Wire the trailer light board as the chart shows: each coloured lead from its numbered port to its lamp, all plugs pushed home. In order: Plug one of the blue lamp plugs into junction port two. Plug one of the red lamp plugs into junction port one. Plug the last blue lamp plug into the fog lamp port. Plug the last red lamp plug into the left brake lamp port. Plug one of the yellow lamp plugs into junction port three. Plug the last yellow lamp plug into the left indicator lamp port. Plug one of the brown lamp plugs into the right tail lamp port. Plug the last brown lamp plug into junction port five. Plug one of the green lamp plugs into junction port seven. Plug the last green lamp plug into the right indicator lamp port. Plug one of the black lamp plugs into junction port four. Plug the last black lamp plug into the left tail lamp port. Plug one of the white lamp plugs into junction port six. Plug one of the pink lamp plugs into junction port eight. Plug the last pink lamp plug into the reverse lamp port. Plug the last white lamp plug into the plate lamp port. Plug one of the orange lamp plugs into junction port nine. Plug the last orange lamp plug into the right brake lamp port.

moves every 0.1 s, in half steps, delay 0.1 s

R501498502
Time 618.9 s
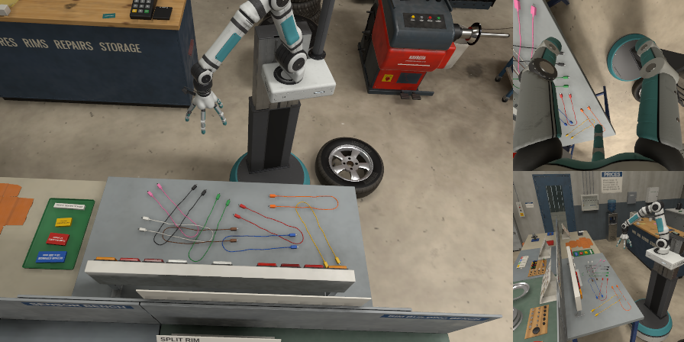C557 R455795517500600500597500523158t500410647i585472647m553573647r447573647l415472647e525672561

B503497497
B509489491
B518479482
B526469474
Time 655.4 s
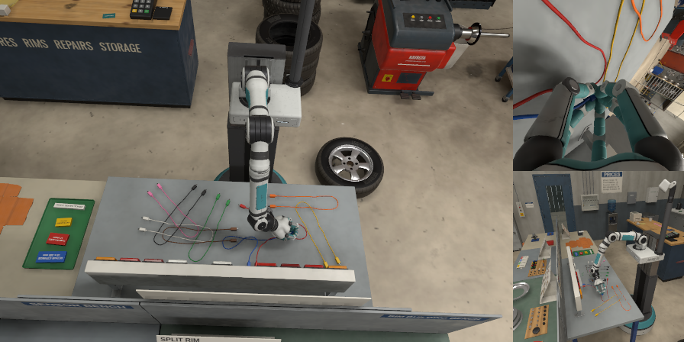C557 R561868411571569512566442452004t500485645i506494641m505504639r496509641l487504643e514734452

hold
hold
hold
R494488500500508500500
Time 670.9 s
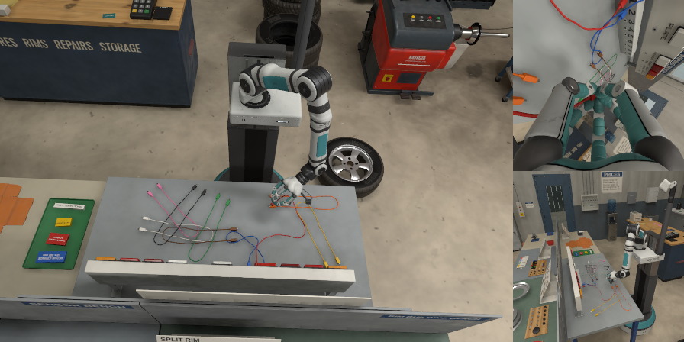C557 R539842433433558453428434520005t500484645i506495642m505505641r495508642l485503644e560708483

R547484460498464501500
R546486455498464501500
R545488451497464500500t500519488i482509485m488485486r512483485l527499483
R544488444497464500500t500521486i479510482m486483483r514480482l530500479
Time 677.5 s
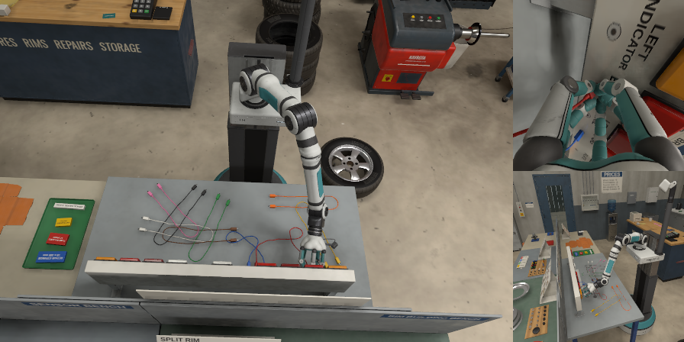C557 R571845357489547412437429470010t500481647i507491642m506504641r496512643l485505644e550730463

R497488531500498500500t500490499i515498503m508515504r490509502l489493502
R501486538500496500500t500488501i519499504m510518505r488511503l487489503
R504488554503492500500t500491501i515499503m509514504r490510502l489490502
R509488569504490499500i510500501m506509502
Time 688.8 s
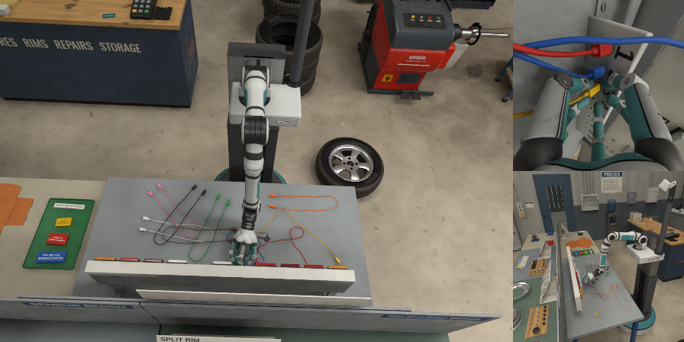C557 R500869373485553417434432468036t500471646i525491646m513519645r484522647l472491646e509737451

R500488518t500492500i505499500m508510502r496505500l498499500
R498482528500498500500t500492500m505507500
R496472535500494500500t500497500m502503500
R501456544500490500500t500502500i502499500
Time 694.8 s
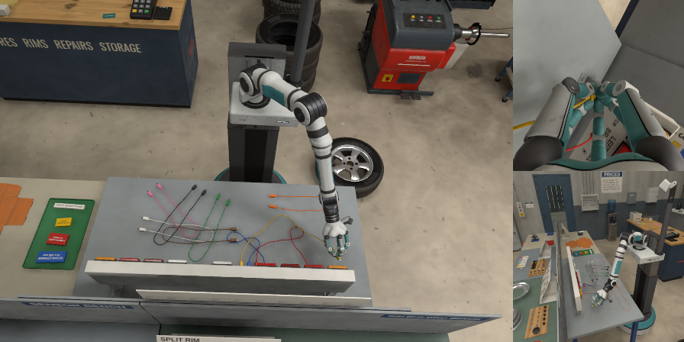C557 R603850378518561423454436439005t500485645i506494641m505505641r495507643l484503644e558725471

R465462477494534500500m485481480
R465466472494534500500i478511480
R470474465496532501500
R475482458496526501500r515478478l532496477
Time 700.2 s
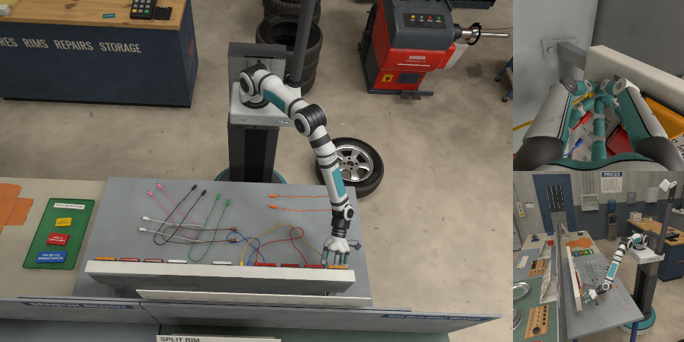C557 R593845357486554417435432467012t500480646i509492642m507506641r494511643l482502645e560738468

R499486530502496499500t500487499i517498504m510516504r490512502l489493501
R500482540502490499500t500488500i518498503m510516504r490513502l489490501
R494474552503482500500t500494501i513498502m507511503r493510502
R488470563503476500500t500498501l496495501
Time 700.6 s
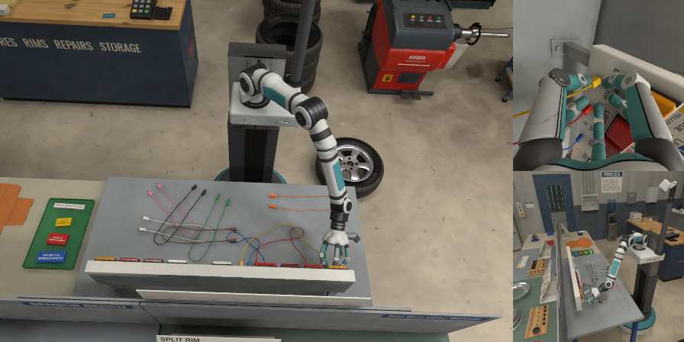C557 R594841366492555417437432461044t500467646i527490645m517523646r483524646l471493646e559727470

R468472564503470500500i504500501m502504501r498503501
R451482560506466500500
R439490549506466500500l499499500
R433496539503468500500r499500500
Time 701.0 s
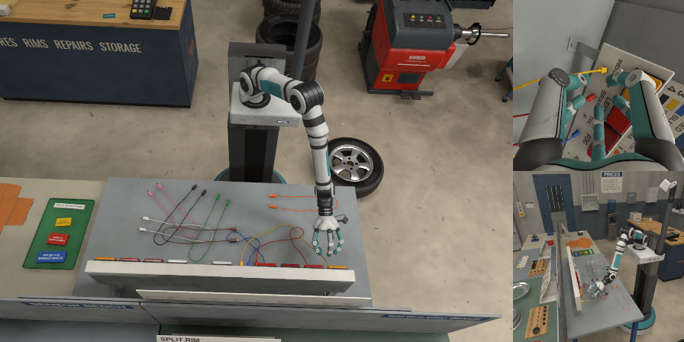C557 R585837379512557419449434445049t500467647i531490646m519526647r481526646l469490646e550712472

R427502531503468500500
R423506526504468502500
R419508522504468502500
R415510520503468500500
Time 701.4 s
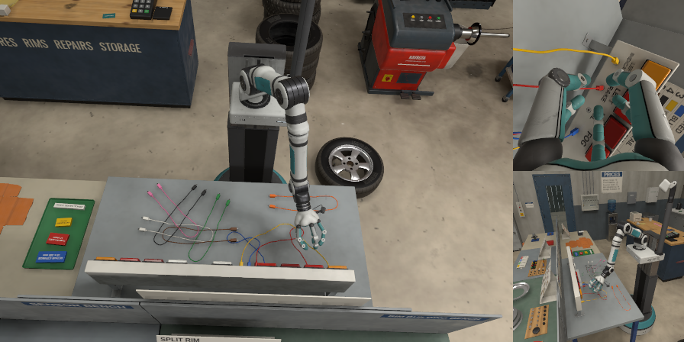C557 R569838385531560426465435433050t500467647i531490646m519527647r481526646l469490646e535707469

R409512517503466500500
R405514515503466500500
R402516515504466502500
R404516514504464502500
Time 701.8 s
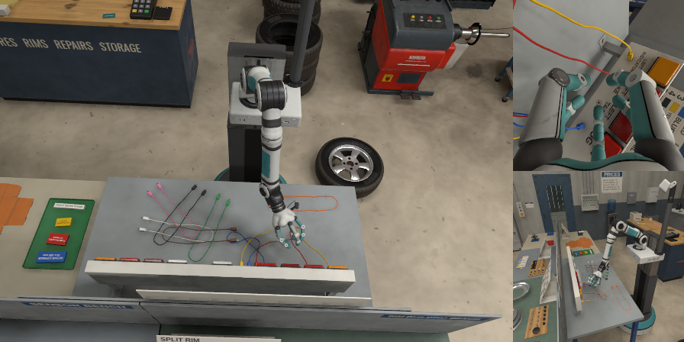C557 R550842388548562437483436425050t500467647i531490646m519527647r481526646l469490646e516708464

R403518512503464503500
R403520512501464502500
R405518512501464502500
R407520511503464503500
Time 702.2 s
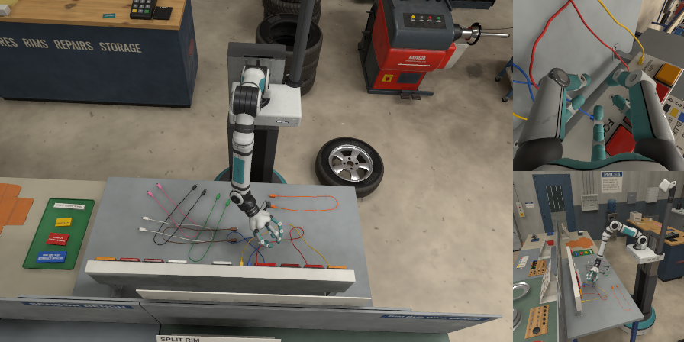C557 R529846391562563453505437422050t500467647i531490646m519527647r481526646l469490646e496713461

R408522510503464503500
R410522511503464503500
R413522511501464504500
R414524510501464504500
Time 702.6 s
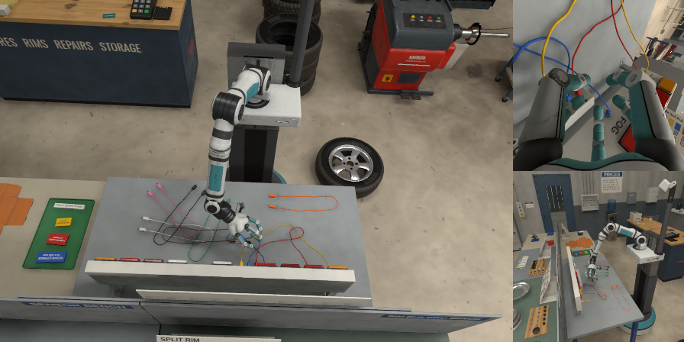C557 R509851393570565472528439426050t500467647i531490646m519527647r481526646l469490646e482723460

R418526509501464504500
R423528508501464504500
R430530510501464504500
R441530508501468504500
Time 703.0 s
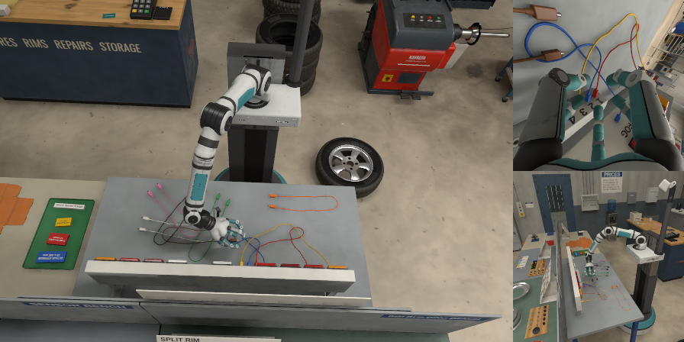C557 R491858396573568493549440436050t500467647i531490646m519527647r481526646l469490646e472737459

R457528505501472504500
R476524502498478504500
R490518503500484503500
hold
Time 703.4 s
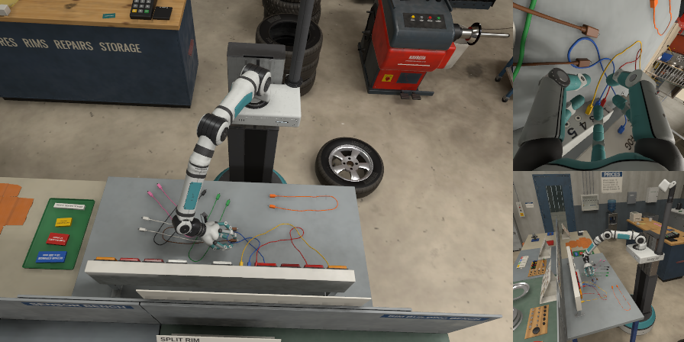C557 R485864397572569506561442446050t500467647i531490646m519527647r481526646l469490646e471748458

R501500502
hold
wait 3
R503498503
hold
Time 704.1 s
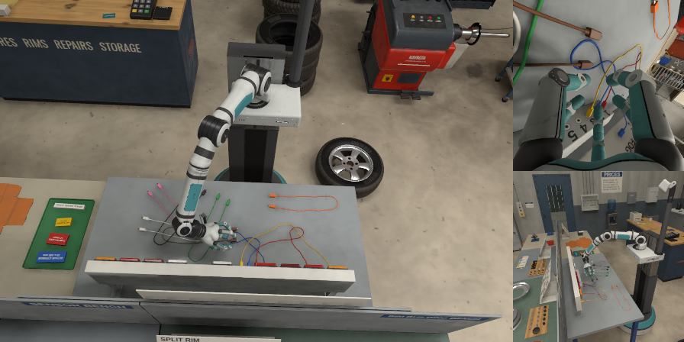C557 R485864397572569506561442446050t500467647i531490646m519527647r481526646l469490646e471748458

hold
R501498502
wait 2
R509500511
R520504520
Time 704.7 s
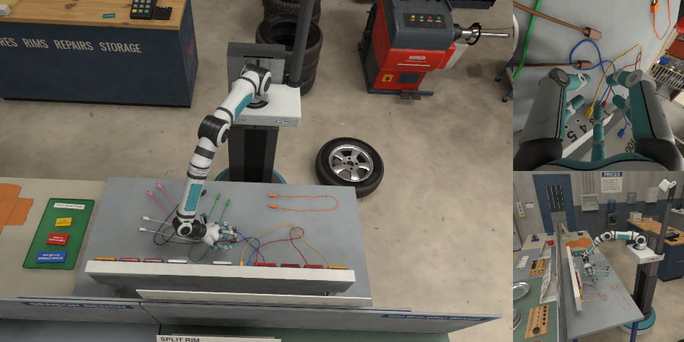C557 R486864397572569506561442446050t500467647i531490646m519527647r481526646l469490646e471747458

R528516526500502500500
R529532528498504501500
R520540520
R508538512t500501500m499499500r501500500
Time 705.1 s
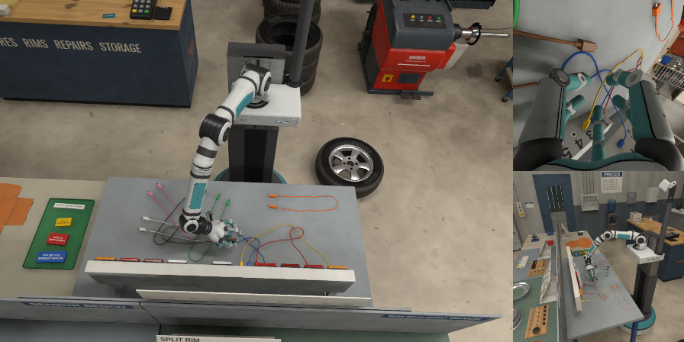C557 R491871402571570505560442445050t500467647i531490646m519527647r481526646l469490646e472747457

R501528504i499500500r501499500l501500500
R500520503t500507497i490503496m494491496r506491496l510503496
R498512501t500502500i498500500m499498500r501498500l502500500
R498508504t500504501i497501501m498497501r502498501l503501501
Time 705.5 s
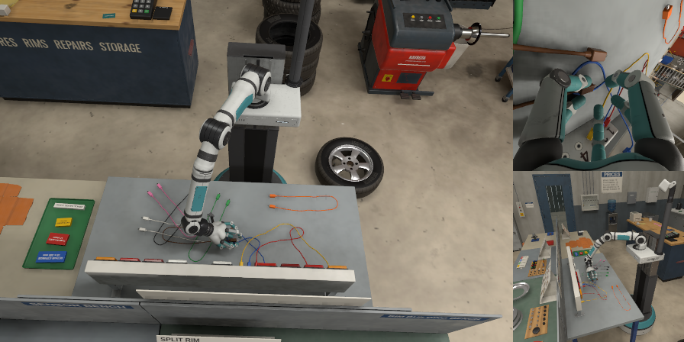C557 R491876403571570505560442445039t500471645i526492645m516522645r484522645l474491644e472752457

R497506503t500505502i497501502m498497502r502497502l503501502
R496504501t500509501i492503501m495493501r505493501l507503501
R498502501t500510500i490503500m494491500r506491500l509502501
Rt500504500i490503500m496495500l510502501
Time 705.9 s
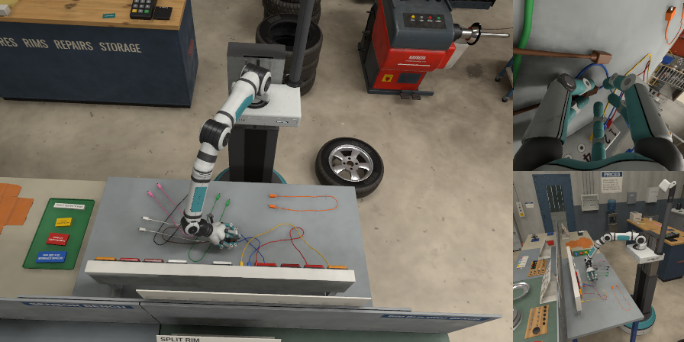C557 R490877402571570505560442445026t500479647i521493647m512517647r487517647l478494647e472753457

R501500502t500498499i494502499m496495499r504495499l500498499
Rt500505498i495502498m496495498r503496498l508500497
R500494503t500517492i483506489m488484488r511485489l522504487
R500488503t500526486i473509479m482476478r517476479l534508478
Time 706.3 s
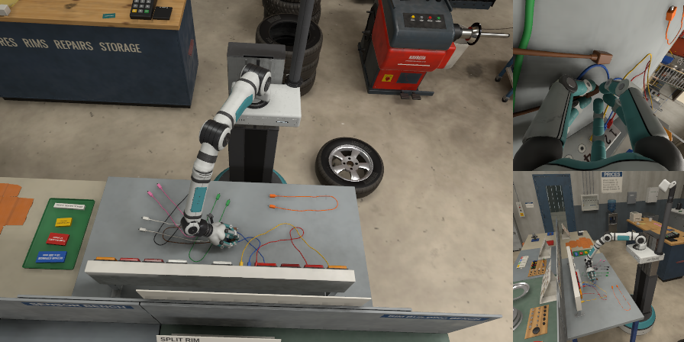C557 R490877403571570505560442445011t500482646i511496644m506509644r493509644l481499646e472753457

R503472503t500527482i472509475m482476474r518476475l537506472
R507458502i477510479m485479478r517478477l535502474
R507452502m486481481
R507456502t500524484r516477478
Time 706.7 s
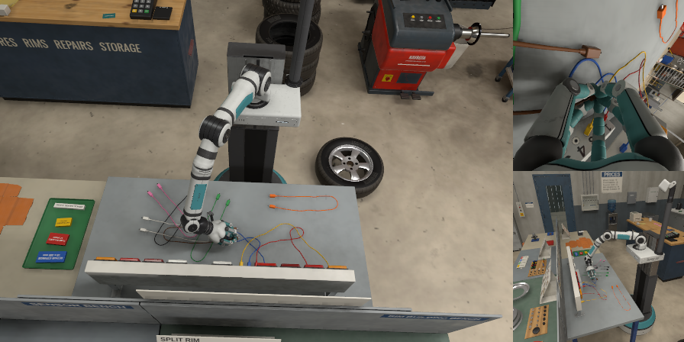C557 R491870403571570504560442445003t500485645i506494641m503503640r495508643l485503644e472745457

R504472502l533500476
R501488502
R500498503500500497500i478511481m487483482r515478479l532500476
hold
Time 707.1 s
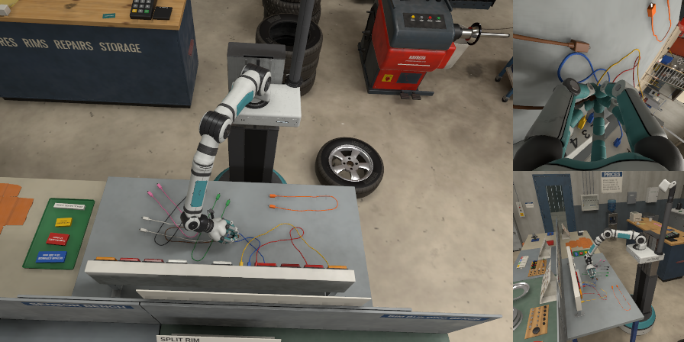C557 R492866403572569505560442445003t500485645i506494641m503503640r495508643l485503644e473743458

R500498503t500523484i479511482m487484483l531499477
Rt500523485r515479480l531499478
hold
hold
R499494524500502500500t500524484i478511481m487483483r515478479l532500477
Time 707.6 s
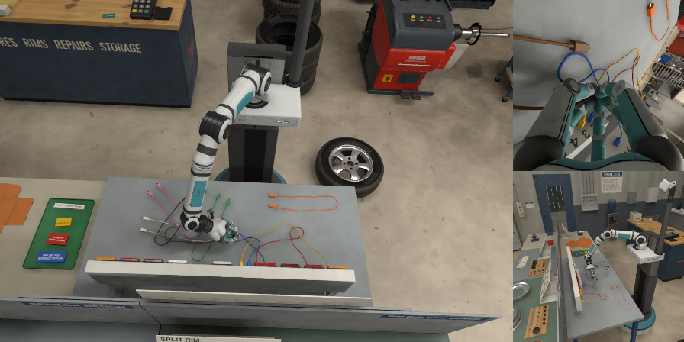C557 R492866403572569505560442445003t500485646i506494641m504503640r495508643l485503644e473743458

R496486548500506500500t500524483i477511480m486482482r516477478l533500476
R489476567500512500500t500525482m486482481r516477477l533500475
R480468578499520498500i477512479
R468460577500526497500
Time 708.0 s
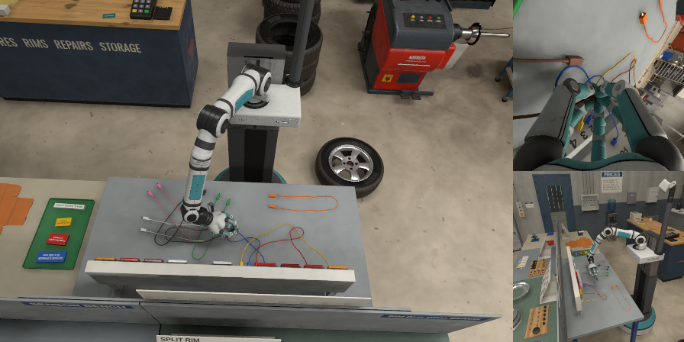C557 R490863414572569499555441441003t500485646i506494641m504503640r495508643l485504644e468730463

R459456572500530497500
R454458560500532497500
R452460549500534497500
R450462537499534496500
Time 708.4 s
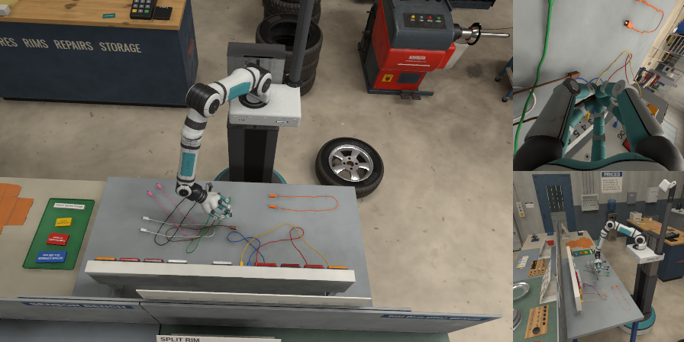C557 R481854427571567481538440430003t500485646i506494641m504503640r495508643l485504644e460717475

R448464528499534496500
R446468520499536496500
R446470514500536497500
R447472508499534498500
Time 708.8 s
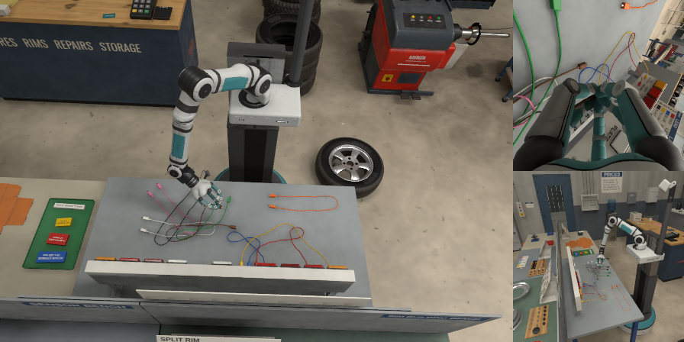C557 R468846432566565462516439423003t500485646i506494641m504503640r495508643l485504644e454710485

R447474503497534497500
R446476498497536497500
R447478493497536497500
R446478486496536498500
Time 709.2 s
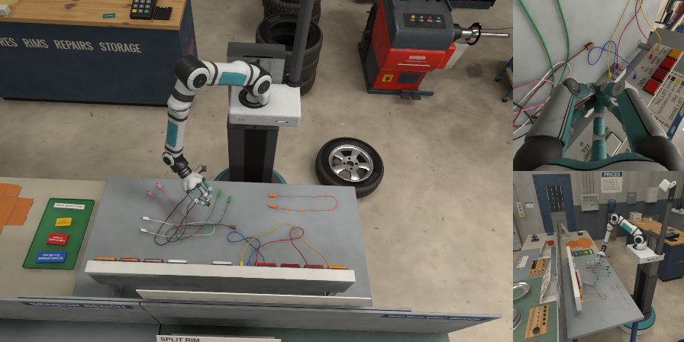C557 R456841432554563444493438422003t500485646i506494641m504503640r495508643l485504644e451707492

R448482482497536500500
R450484475497536500500
R449486467496536498500
R448490460496536498500
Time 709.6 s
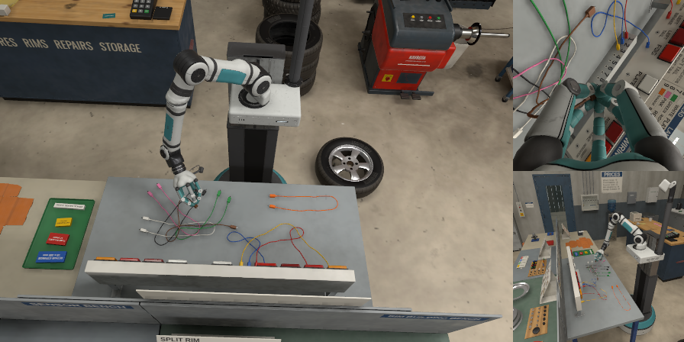C557 R443837426537561430472436429003t500485646i506494641m504503640r495508643l485504644e451705494

R447492453497536500500l533499476
R449496443497534500500
R453498435497534500500
R456502427496534501500
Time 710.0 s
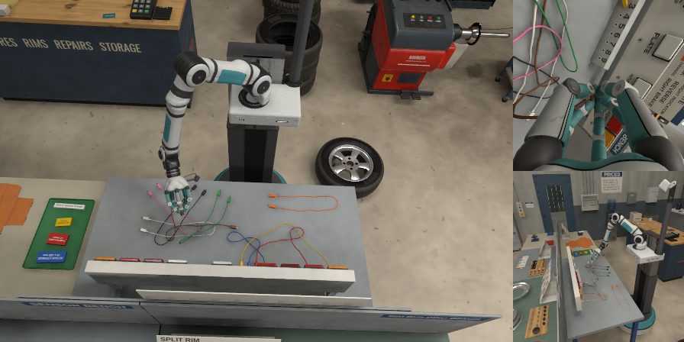C557 R431836414519559422453435440003t500485646i506494641m504503640r495508643l485504644e452707490

R460506416496532501500
R466508411497528500500
R471510407498524501500
R476512404497522503500
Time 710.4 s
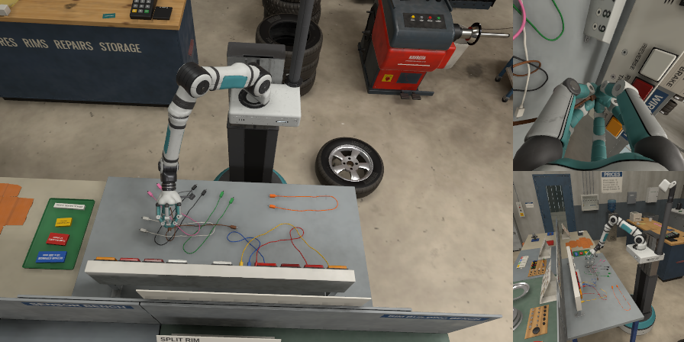C557 R421838395501558418441434453003t500485646i506494641m504503640r495508643l485504644e456714481

R484510404497518503500
R490508408498514501500
R495506417498510501500
R498504433498506501500
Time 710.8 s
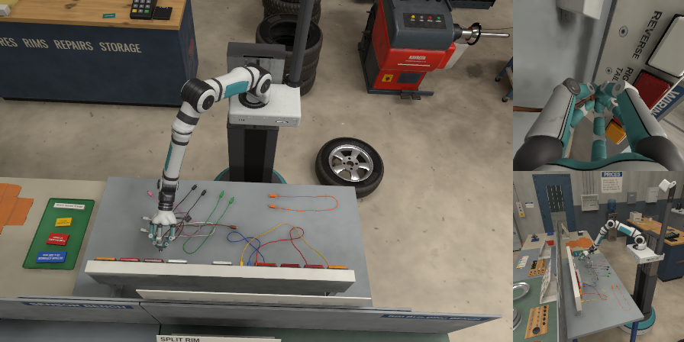C557 R417841374490556418436433462003t500485646i506494641m504503640r496508643l485504644e459723472

R501502452
R502500475500502500500l533498476
hold
R501496502
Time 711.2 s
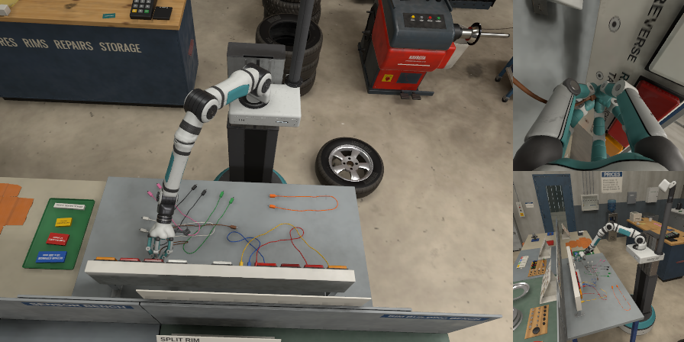C557 R417842365488556418435433464003t500485646i506494641m504503640r496508643l485504644e461727469

hold
hold
R504506499498500501500
R509516498497500503500
R509518495
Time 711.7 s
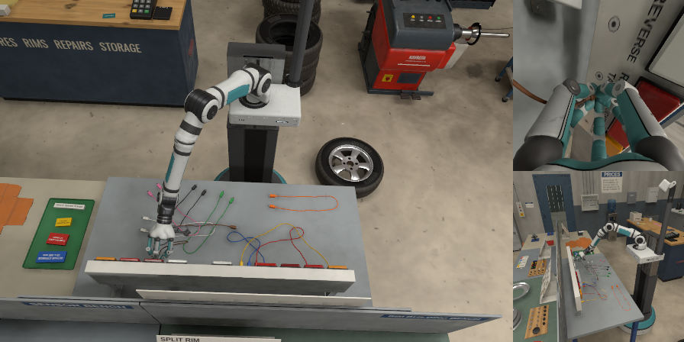C557 R417843364488556418435433464003t500485646i506494641m504503640r496508643l485504644e461729468

R508516491
R507510489
R505504490
R504500492l533497476
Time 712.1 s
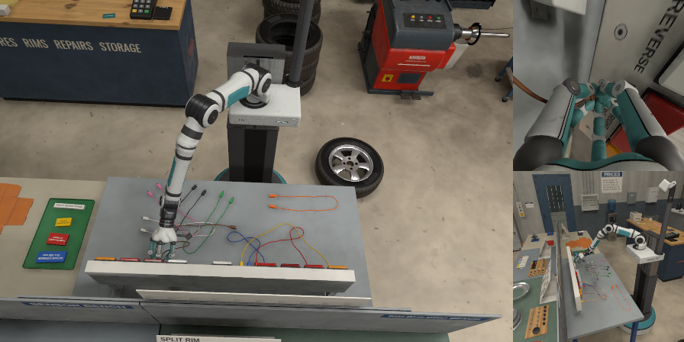C557 R418846362487555417436432464003t500485646i506494641m504503640r496508643l485504644e462732467

R502498493
R500498494
R500498494
hold
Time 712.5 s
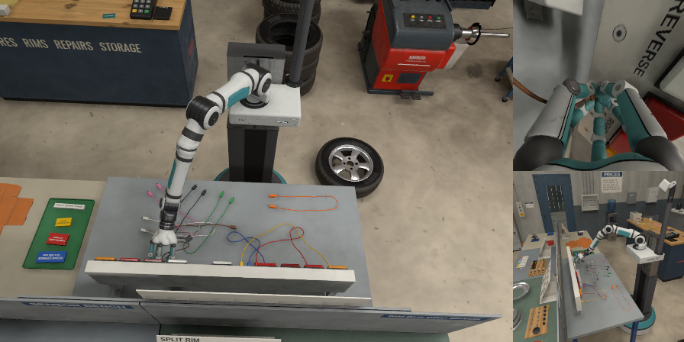C557 R418847360487555418436432464003t500485646i506494641m504503640r495508643l485504644e462733466

hold
hold
hold
R502498499497498500500
R502498496
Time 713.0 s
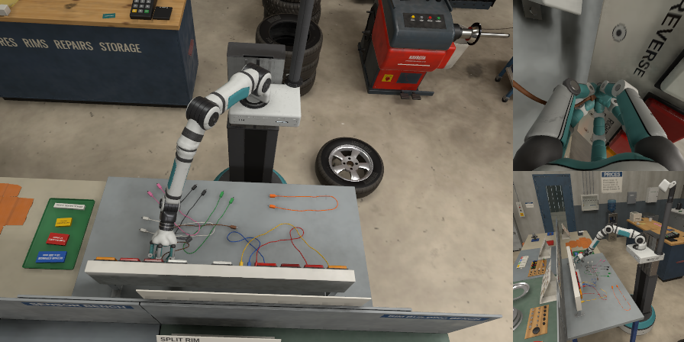C557 R418847360488555417436432464003t500485646i506494641m504503640r496508643l486504644e462734466

R502498493497500500500l532496477
R502498490
R502498487496500501500
R501500483
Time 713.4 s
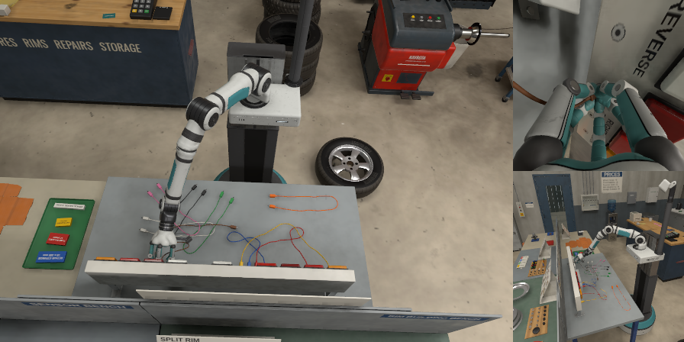C557 R418847359488554417435432465003t500485646i506493641m503503640r495508643l486504644e462735466

R502498480
R503498479
R501498486
Rt500525483l533500476
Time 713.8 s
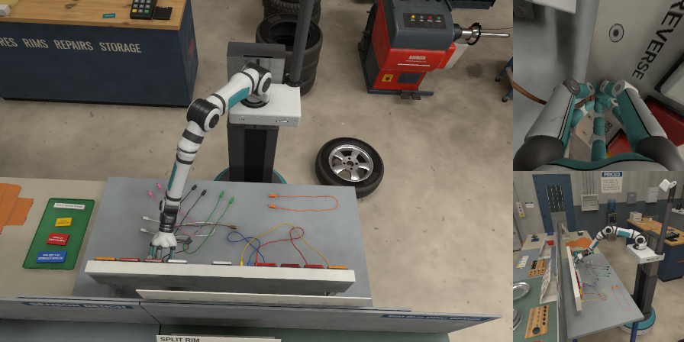C557 R418847358487553416436432466003t500485646i506493641m503503640r495508643l486504644e462736465

R500498494
R501496502
R501496507500498500500
R502496509
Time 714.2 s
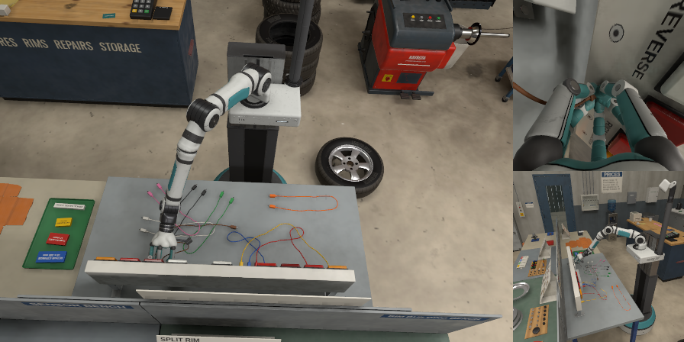C557 R419847358488553416436431466003t500485646i506494641m503503640r496508643l486504644e462735465

R502496509502500499500
hold
hold
R503496503t500519488i482509486m489486487r512481484l526499483
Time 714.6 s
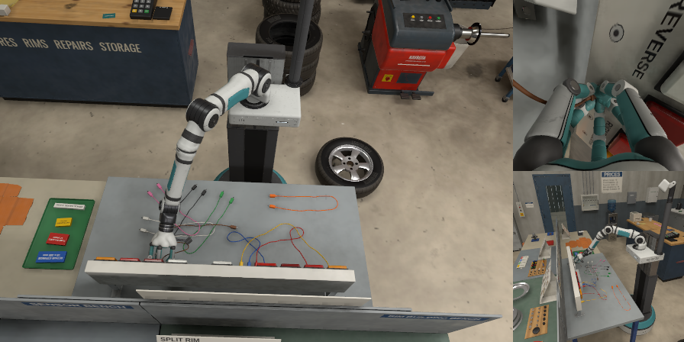C557 R418847358488554417435432465003t500485646i506493641m503503640r496509643l486504644e462735466

R503494500t500507496i493503496m496495496r504493495l509500495
R503492500t500499500i501500500m500501500r500501500l499500500
R501490502
R501490504m500500499r500500499
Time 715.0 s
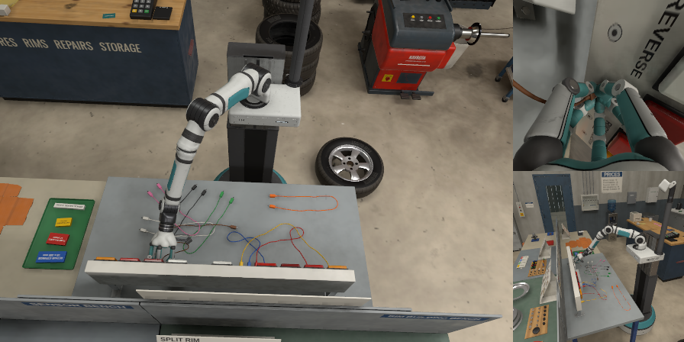C557 R419846358488554417435432465009t500481647i508492642m505504641r495511644l483504645e462734466

R501490510m499499499r501498499
R500488516t500501498i501501499m500501499r500500499l500499499
R501488523t500497499i505500501m503505501r497503500l496497500
R502486530501496502500t500491499i512499503m508512503r493507501l492494501
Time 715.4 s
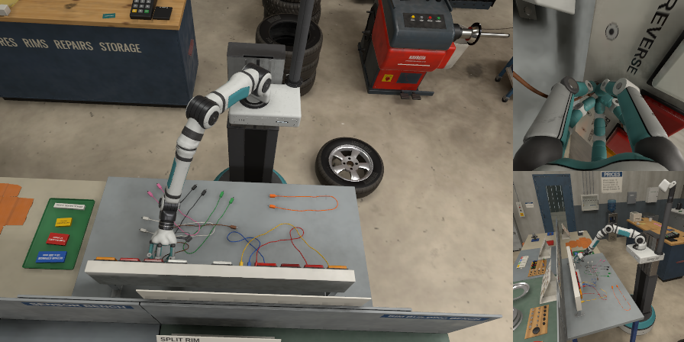C557 R419844361488554417435432465012t500481646i509492642m506506641r493513644l482503645e462731467

R504484539501490502500t500489500i517498504m511516504r490510502l490490501
R510478555500484500500t500489500i517498503m511516504r490512502l489490501
R516478568502478499500t500493501i512498502m507512503r493509502l492493501
R527482572503470500500i507499501m504507502r496505501l495496501
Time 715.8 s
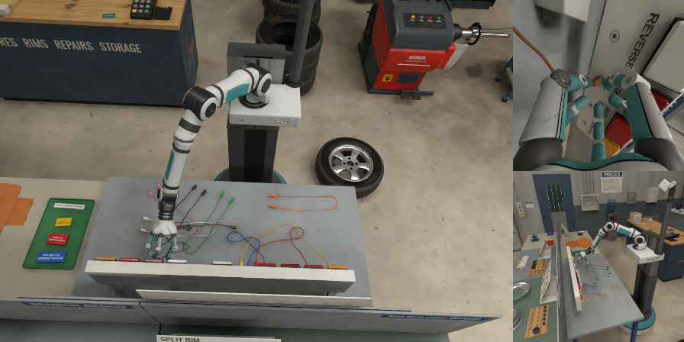C557 R421840372497555416440432458044t500468646i527490646m517523645r483524646l471492646e459723472

R536488570504466499500
R543496563504464499500
R548504554503462500500i501500500r499501500
R550512547503462500500
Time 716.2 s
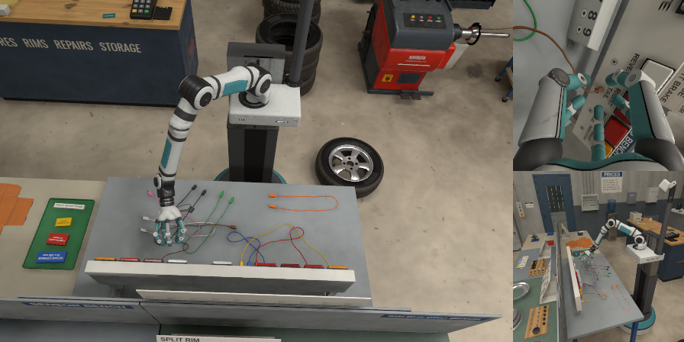C557 R430839386519557420454433442049t500467647i531490646m519526646r481526646l469490647e455718478

R552516542503462500500
R555518540503462500500
R557520536503462500500
R557520533503462500500
